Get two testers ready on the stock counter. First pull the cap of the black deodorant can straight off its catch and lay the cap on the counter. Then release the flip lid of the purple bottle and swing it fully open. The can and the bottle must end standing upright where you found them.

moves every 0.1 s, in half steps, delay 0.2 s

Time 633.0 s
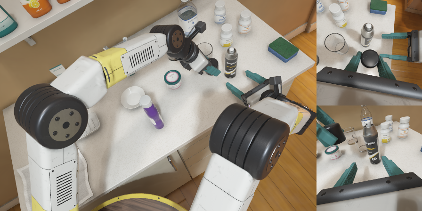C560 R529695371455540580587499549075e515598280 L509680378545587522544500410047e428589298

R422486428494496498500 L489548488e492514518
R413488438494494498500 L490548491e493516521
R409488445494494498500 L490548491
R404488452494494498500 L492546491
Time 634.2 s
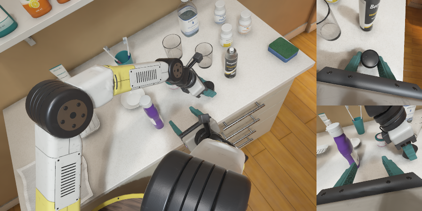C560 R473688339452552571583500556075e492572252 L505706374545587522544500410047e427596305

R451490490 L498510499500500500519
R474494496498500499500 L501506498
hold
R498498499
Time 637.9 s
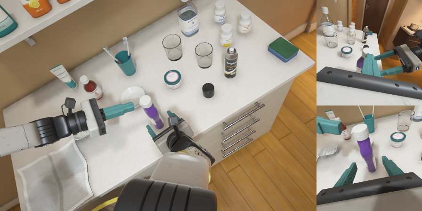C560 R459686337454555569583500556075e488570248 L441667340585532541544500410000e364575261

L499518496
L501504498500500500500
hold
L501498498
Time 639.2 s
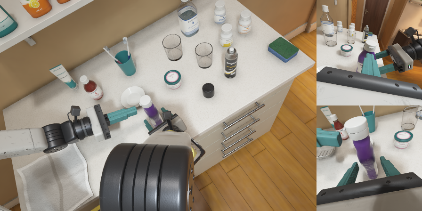C560 R452695347453555570583500556065e480577266 L443672342586529542544500410000e355582269

R496506507
R498502499500500500497
R501498496500500500497
hold
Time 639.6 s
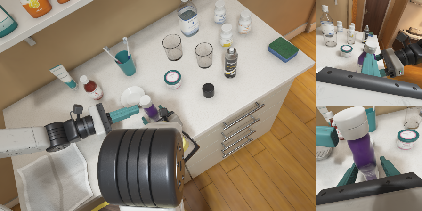C560 R450698350453554570583500556065e479579269 L444672342586529542544500410000e355582270

hold
R501498498500500500460
R501498498500500500460
R501498498500500500460
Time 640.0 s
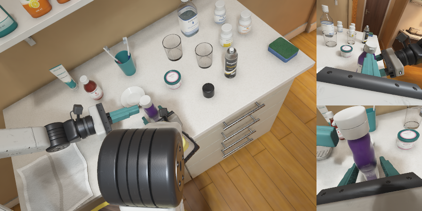C560 R450698350453555570583500556052e479579269 L444672342586529542544500410000e355582270

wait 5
R503498497 L503498497
hold
hold
hold
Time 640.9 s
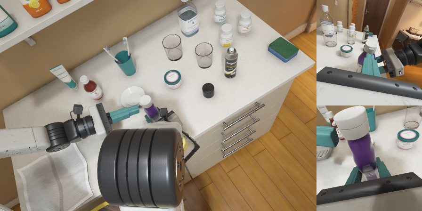C560 R450698350453555570583500556039e479579269 L444672342586529542544500410000e355582270

L510500501
L517500506499500502500
L515496505
L510492501e497502503
L504488499
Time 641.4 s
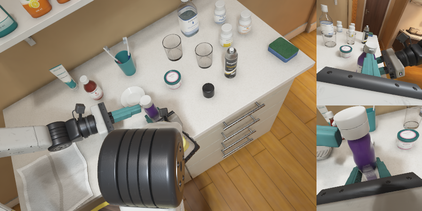C560 R450698350453555570583500556039e479579269 L447672343586530542544500410000e356582271

L503484499
L504480499
L504478499
L508474501
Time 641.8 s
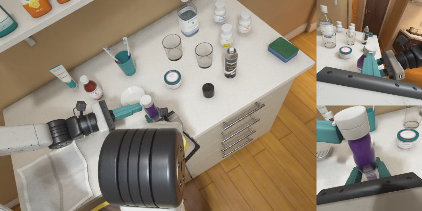C560 R450698350453555570583500556038e479579269 L447670344586530542544500410000e357581269

L510470501
L511476504
L518480508
L529482514
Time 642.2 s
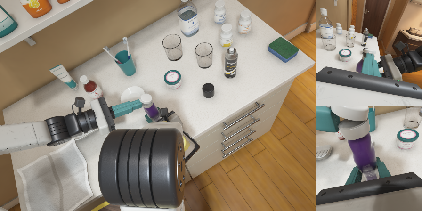C560 R450698350453555569583500556038e479579269 L449665345586530542544500410000e362577266

L534486519
L535490522
L533492521
L527496515
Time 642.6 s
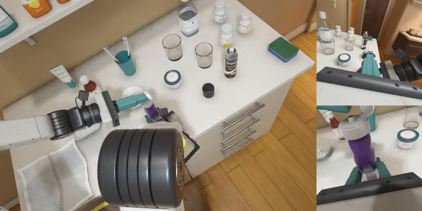C560 R450698350453555570583500556038e479579269 L455662348586530542544500410000e363578270

L520500509
L511502504
L506502502
hold
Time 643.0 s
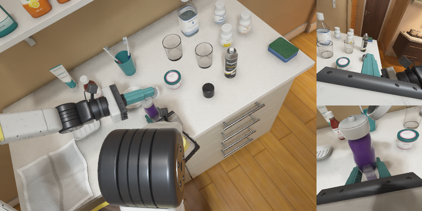C560 R450698350453555570583500556038e479579269 L460661352586530542544500410000e362580274

hold
hold
R501498496502500501537 L497496495
L494488492
L491480489
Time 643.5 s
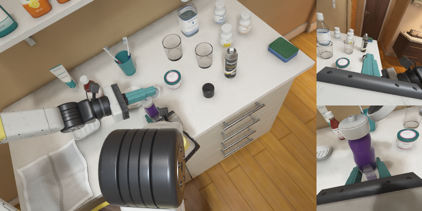C560 R450698350453555569583500556038e479579269 L461662352586530542544500410000e362580274

R501498498 L487476487500500500510
L482472486500500500507e514480464
L476470482500500500517
L471470480
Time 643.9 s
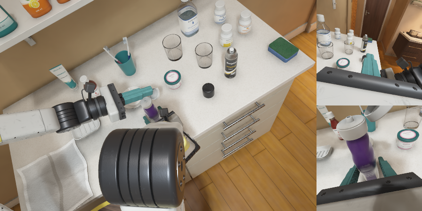C560 R450698350453554570583500556075e479579269 L458657351586530542544500410000e366576266

R504498495 L468470477501500498529
R512490483500498500500 L466472476
R521478469498498499500 L466472476500500500520
R533462452498498499500 L466472476
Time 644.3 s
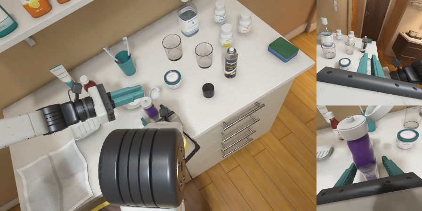C560 R450698349453554569583500556075e480579268 L451651346586530542544500410029e377569255

R543452438496496499500 L468474477500500500509
R548444431496494499500 L471476478
R542440436 L475480481500500500506
R521436461 L478482484
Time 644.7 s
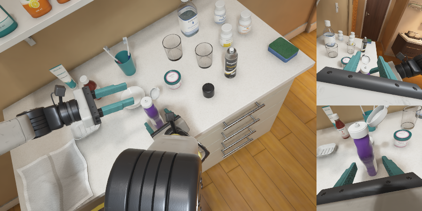C560 R458689338452556567582501558075e488571250 L443646342585530542545500410051e393565248

R502436488502502501500 L481484487501500498503
R499446497504504501500 L486490491
R506462494504504501500 L490494492
R508480494 L496494494
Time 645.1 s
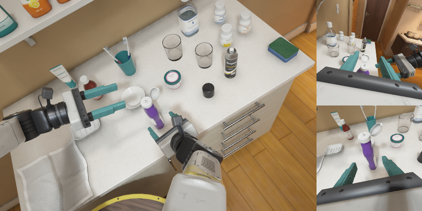C560 R462676332452556568582501558075e492566232 L439642339586530543545499411060e398564246

hold
hold
hold
hold
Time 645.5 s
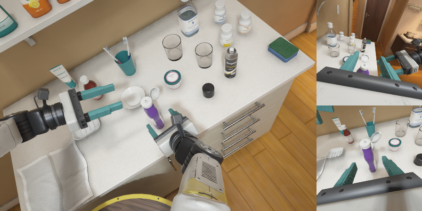C560 R463672331452555569582500557075e493566229 L438642339586529542545499410060e399564246

hold
hold
R497500497
hold
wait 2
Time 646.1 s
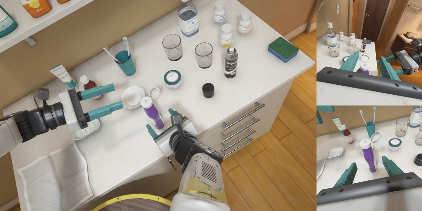C560 R463672331452555569582500557075e493566229 L438642339586529542545499410060e399564246

hold
hold
hold
hold
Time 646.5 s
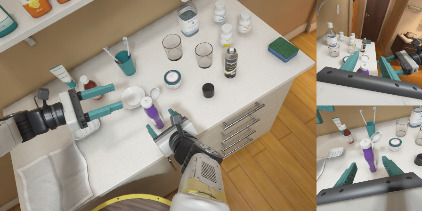C560 R463672331452555569582500557075e493566229 L438642339586529542545499410060e399564246

hold
hold
hold
hold
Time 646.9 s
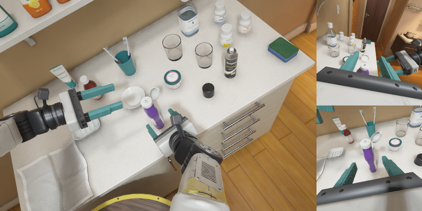C560 R463672331452555569582500557075e493566229 L438642339586529542545499410060e399564246

done
